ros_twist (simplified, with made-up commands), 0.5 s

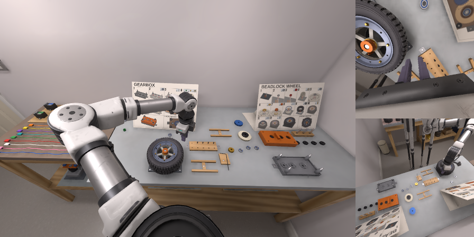R 684 -35 109, 0 0 -100, 90 -44 0, 18. Base. Head 0 42. Camera 254 0 627, 74 0 -67, 0 -100 0

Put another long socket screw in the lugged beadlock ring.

twist: {linear: {x: 0.060, y: -0.155, z: -0.112}, angular: {x: -0.01, y: 0.00, z: -0.13}}
gripper: {position: 0.018}
cmd_vel: {linear: {x: 0.000, y: 0.000}, angular: {z: 0.000}}
head: {pan: 0.00, tilt: 0.00}
